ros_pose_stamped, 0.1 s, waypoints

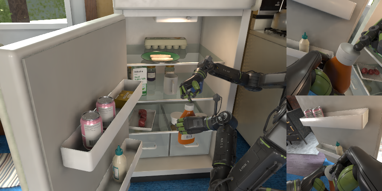R 459 41 760, -53 56 -64, 73 68 -1, 0, tips 21 44 80, 17 47 124, 6 43 74, -10 41 66, -23 39 60. L 462 56 650, 61 -54 -59, -67 -74 -2, 70, tips 12 2 125, 20 -81 125, 3 -85 125, -13 -83 122, -27 -80 109. Camera 12 910 1237, 58 -69 -43, -77 -64 0
right_pose: {position: {x: 0.4593, y: 0.0415, z: 0.7603}, orientation: {x: -0.364, y: -0.828, z: -0.169, w: 0.392}}
right_gripper: {position: 0.0000}
right_thumb: {thumb_x: 0.0208, thumb_y: 0.0443, thumb_z: 0.0801}
right_index: {index_x: 0.0174, index_y: 0.0466, index_z: 0.1241}
right_middle: {middle_x: 0.0063, middle_y: 0.0434, middle_z: 0.0743}
right_ring: {ring_x: -0.0098, ring_y: 0.0407, ring_z: 0.0663}
right_little: {little_x: -0.0226, little_y: 0.0387, little_z: 0.0597}
left_pose: {position: {x: 0.4618, y: 0.0559, z: 0.6501}, orientation: {x: 0.829, y: -0.325, z: 0.427, w: 0.157}}
left_gripper: {position: 0.0699}
left_thumb: {thumb_x: 0.0123, thumb_y: 0.0019, thumb_z: 0.1247}
left_index: {index_x: 0.0199, index_y: -0.0814, index_z: 0.1254}
left_middle: {middle_x: 0.0030, middle_y: -0.0847, middle_z: 0.1254}
left_ring: {ring_x: -0.0131, ring_y: -0.0831, ring_z: 0.1219}
left_little: {little_x: -0.0273, little_y: -0.0804, little_z: 0.1091}

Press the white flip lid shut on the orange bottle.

right_pose: {position: {x: 0.4584, y: 0.0421, z: 0.7624}, orientation: {x: -0.364, y: -0.828, z: -0.167, w: 0.392}}
right_thumb: {thumb_x: 0.0214, thumb_y: 0.0438, thumb_z: 0.0798}
right_index: {index_x: 0.0166, index_y: 0.0490, index_z: 0.1251}
right_middle: {middle_x: 0.0065, middle_y: 0.0434, middle_z: 0.0744}
right_ring: {ring_x: -0.0097, ring_y: 0.0404, ring_z: 0.0668}
right_little: {little_x: -0.0225, little_y: 0.0387, little_z: 0.0596}
left_pose: {position: {x: 0.4614, y: 0.0565, z: 0.6534}, orientation: {x: 0.829, y: -0.324, z: 0.427, w: 0.158}}
left_gripper: {position: 0.0550}
left_thumb: {thumb_x: 0.0152, thumb_y: -0.0284, thumb_z: 0.1251}
left_index: {index_x: 0.0201, index_y: -0.0617, index_z: 0.1223}
left_middle: {middle_x: 0.0036, middle_y: -0.0738, middle_z: 0.1234}
left_ring: {ring_x: -0.0125, ring_y: -0.0771, ring_z: 0.1207}
left_little: {little_x: -0.0272, little_y: -0.0803, little_z: 0.1091}
